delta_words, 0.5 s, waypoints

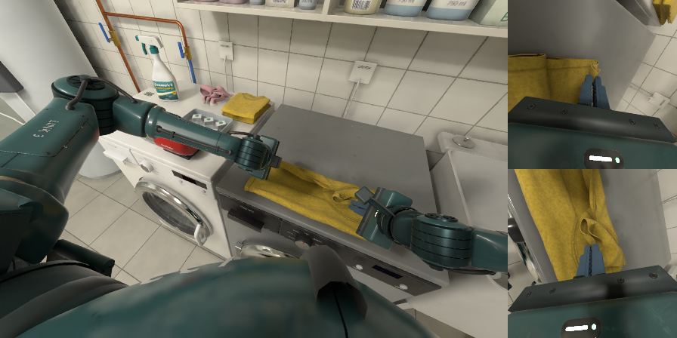R 260 423 260, -5 71 71, 43 -62 65, 2. L 57 426 431, 31 71 63, 32 -70 64, 4. Base. Head 18 47. Camera 466, 0 74 68, 100 0 0

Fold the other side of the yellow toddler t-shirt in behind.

R left 1 down 4 near 2 tipaway 0 close 2 L down 2 tipaway 0 close 1 B500500500
